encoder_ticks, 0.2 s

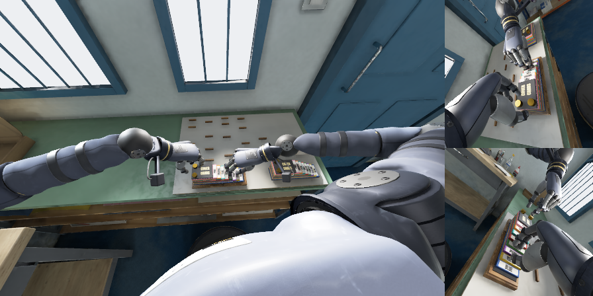R joints 26 80 -64 129 109 -19 -60, 336 -172 62, 12 32 -94, 31 89 34, 15, tips 15 32 124, 24 62 125, 6 62 125, -10 40 66, -21 39 59. L joints 77 33 -92 118 76 -50 0, 385 -27 121, 1 0 -100, -7 100 0, 21, tips 15 -22 125, 15 -72 125, 6 -43 74, -10 -40 66, -21 -39 59. Torso joints 698. Base. Head -23 55. Camera 116 -28 598, 53 -22 -82, -39 -92 0
2348,2962,1314,3516,3285,1832,1367,15,15,32,124,24,62,125,6,62,125,-10,40,66,-21,39,59,2926,2421,1005,3393,2915,1475,2047,21,15,-22,125,15,-72,125,6,-43,74,-10,-40,66,-21,-39,59,698,0,0,2048,1788,2672

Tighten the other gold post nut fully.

2351,2957,1310,3511,3272,1827,1379,18,15,31,125,24,62,125,7,66,128,-10,40,66,-21,39,59,2936,2411,997,3368,3032,1472,1869,21,15,-22,125,15,-72,125,6,-44,74,-10,-40,66,-21,-39,59,697,0,0,2048,1788,2672
